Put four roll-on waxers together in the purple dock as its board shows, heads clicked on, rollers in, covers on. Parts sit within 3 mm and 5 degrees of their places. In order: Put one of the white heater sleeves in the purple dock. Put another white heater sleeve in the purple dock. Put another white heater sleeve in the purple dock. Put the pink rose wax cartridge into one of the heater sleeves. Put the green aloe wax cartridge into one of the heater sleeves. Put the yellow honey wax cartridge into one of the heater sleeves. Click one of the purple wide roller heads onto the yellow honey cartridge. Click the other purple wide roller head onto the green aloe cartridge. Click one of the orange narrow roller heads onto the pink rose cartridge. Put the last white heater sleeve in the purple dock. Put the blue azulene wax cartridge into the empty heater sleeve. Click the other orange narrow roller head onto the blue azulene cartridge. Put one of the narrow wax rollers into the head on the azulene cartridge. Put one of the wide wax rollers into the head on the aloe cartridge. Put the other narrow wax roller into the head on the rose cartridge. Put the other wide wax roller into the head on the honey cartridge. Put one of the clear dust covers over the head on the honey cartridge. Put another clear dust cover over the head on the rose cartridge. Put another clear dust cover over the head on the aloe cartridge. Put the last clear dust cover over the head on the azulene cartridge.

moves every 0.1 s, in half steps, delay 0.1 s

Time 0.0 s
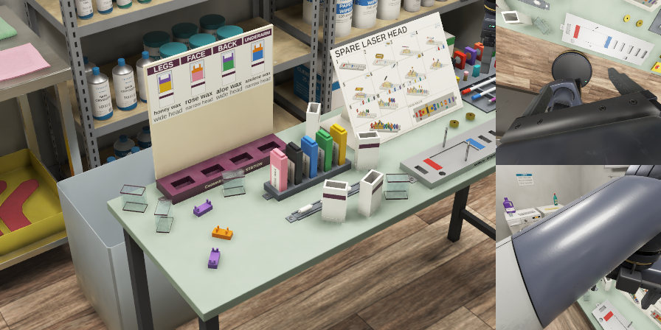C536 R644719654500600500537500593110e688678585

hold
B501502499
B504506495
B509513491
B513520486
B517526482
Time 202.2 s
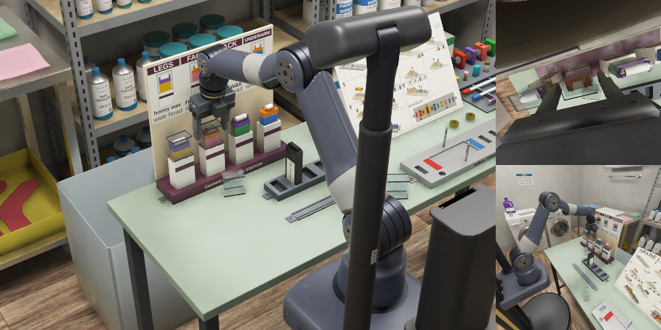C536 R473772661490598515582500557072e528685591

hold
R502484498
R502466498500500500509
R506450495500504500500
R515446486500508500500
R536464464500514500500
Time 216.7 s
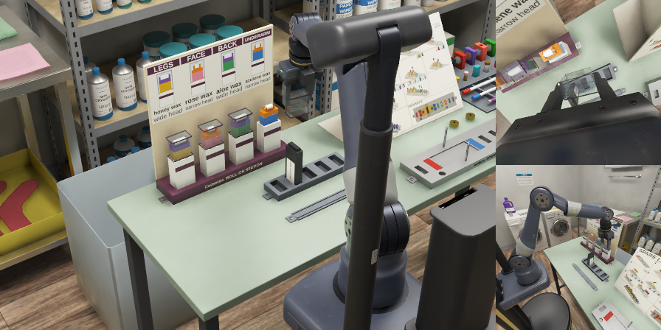C536 R528758678493599515589500545058e554677590

R424470543502484500500
R439486533500486500500
R464504520500490502500
R487514508502494502500
R498512500
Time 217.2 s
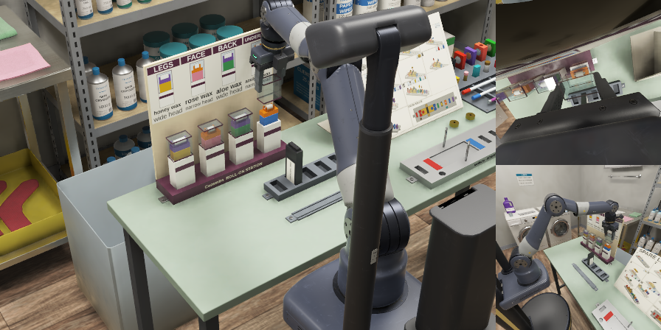C536 R511754688490599514583500556058e545685601

hold
R502502498
hold
hold
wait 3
R504496500
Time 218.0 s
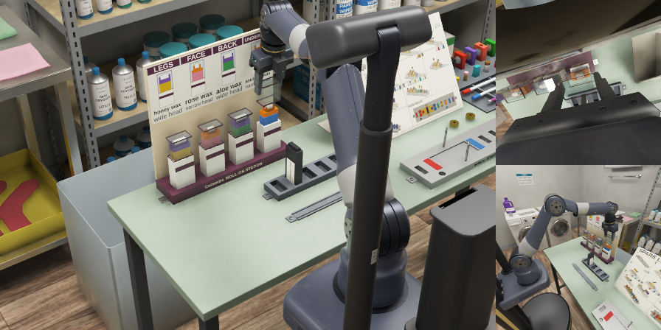C536 R511756688490598515582500557058e545686601

hold
hold
hold
R502508496
R500518496
R500524498
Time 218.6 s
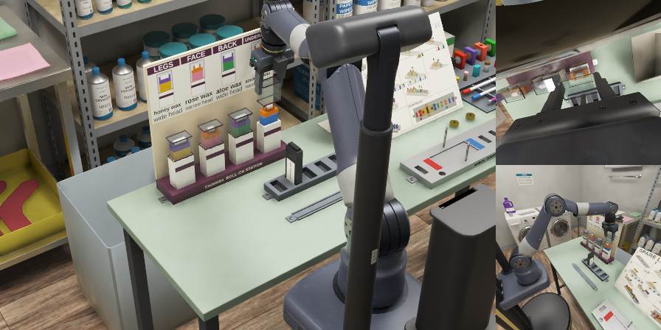C536 R512756688490598515582500557058e545686601

R502530498
R502534500
R502534500
R502536498
R502534498
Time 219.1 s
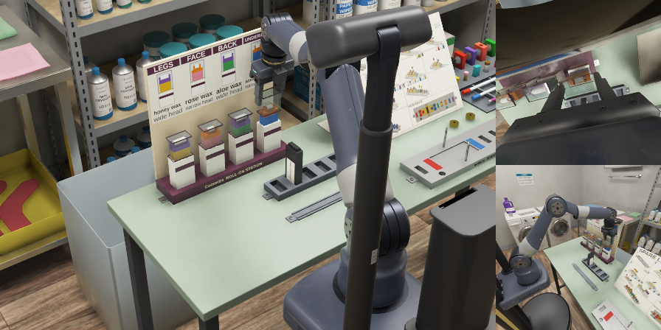C536 R511765688490598515582500557058e545687602

R502530498
R502524498
R502512498
hold
hold
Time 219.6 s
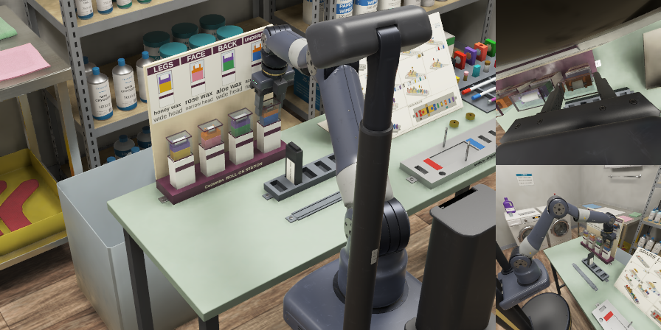C536 R512772688490598515582500557058e544688604

R500502500500500500514
hold
R502500498
R502496498
hold
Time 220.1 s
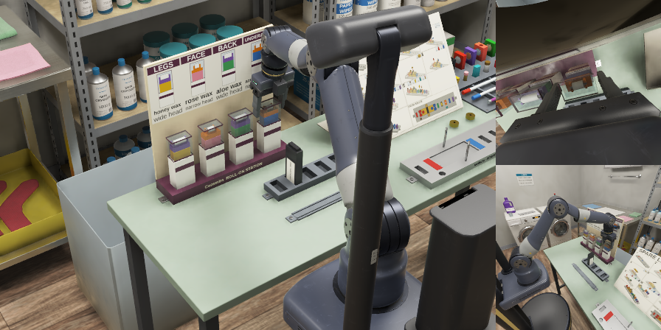C536 R512773688490598515582500557072e544689604

hold
hold
R502482498
R502460498
R505430493
R510410485
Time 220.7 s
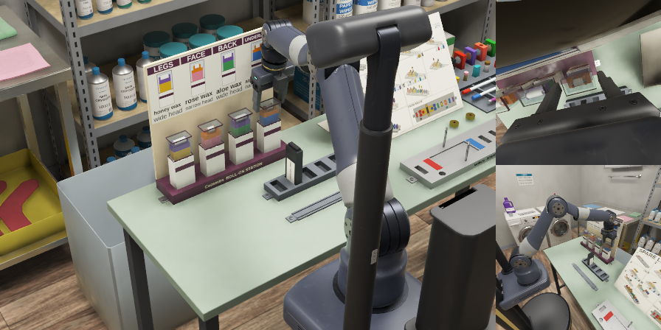C536 R512767688490598515582500557072e544688603

R528416461
R545436437
R557460419
R561476413
R555484421
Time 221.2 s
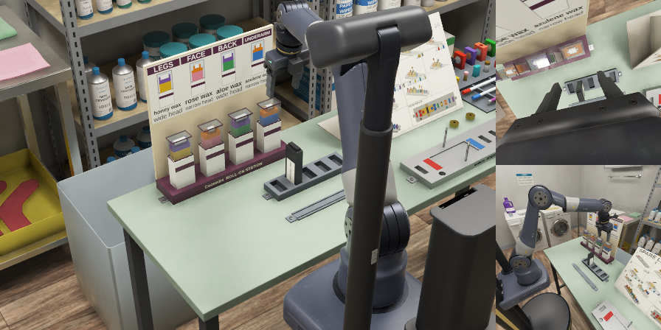C536 R522750673490598515582500557072e551675588

R547488432
R535492452
R521494471
R509498487
hold
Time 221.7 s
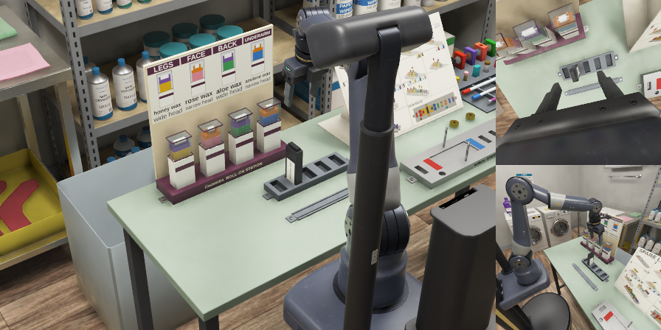C536 R532747659490598515582500557072e558668572

hold
hold
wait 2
R500500502
hold
hold
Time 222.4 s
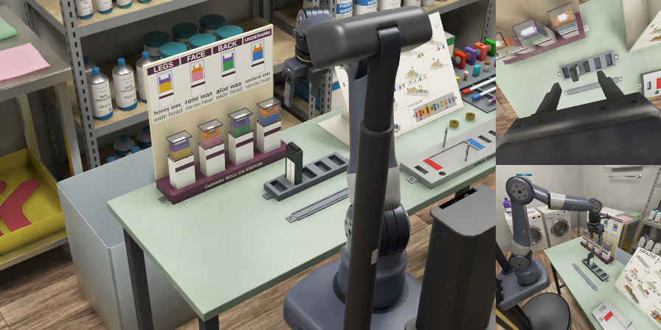C536 R532748659490598515582500557072e558668572

hold
hold
hold
hold
hold
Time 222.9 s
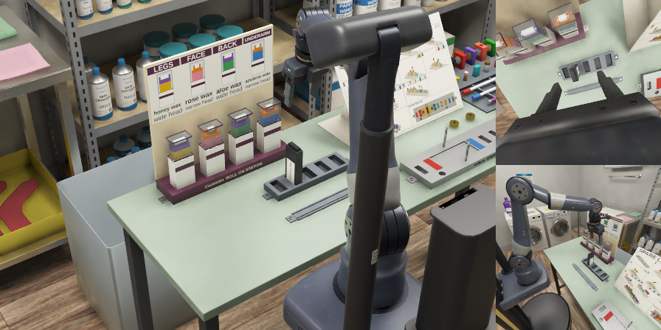C536 R532748659490598515582500557072e558668572

hold
hold
hold
hold
hold
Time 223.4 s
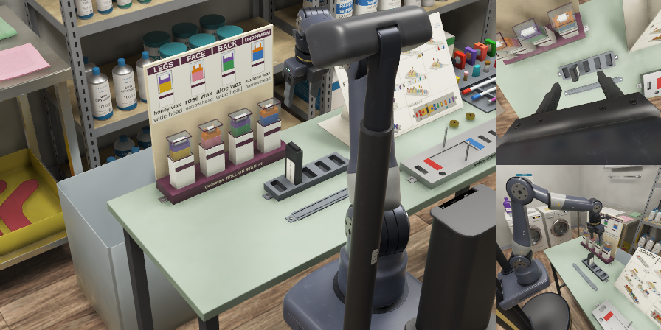C536 R532748659490598515582500557072e558668572

done
